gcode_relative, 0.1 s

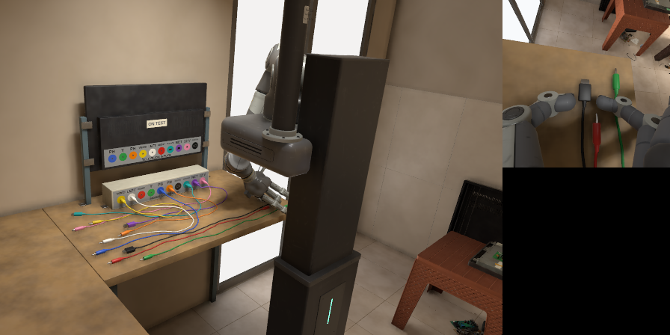R 389 -315 13, -10 -67 -73, -99 -3 15, 29, tips 0 -27 158, 30 125 157, 0 25 160, -30 125 157. Base. Camera -623 775 675, 69 -65 -33, -66 -74 8

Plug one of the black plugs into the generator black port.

G91 G1 X0.2 Y-0.2 Z-2.2 A0.5 B-0.1 C1.0 S20.6
M100 (thumb) 0.0 1.3 0.1
